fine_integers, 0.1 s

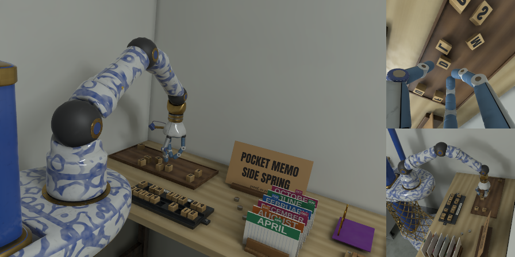R 638 95 70, 1 0 -100, 100 1 1, 26, tips 0 -43 147, 8 6 147, -9 5 146. Base. Camera -483 -601 611, 84 46 -30, 51 -86 10
63793,9469,7044,22120,22249,83,2612,0,-4318,14679,809,563,14702,-873,518,14649,0,0,0

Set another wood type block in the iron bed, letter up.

63787,9576,6416,22121,22249,83,2600,0,-4361,14675,801,633,14703,-880,530,14647,13,1,0
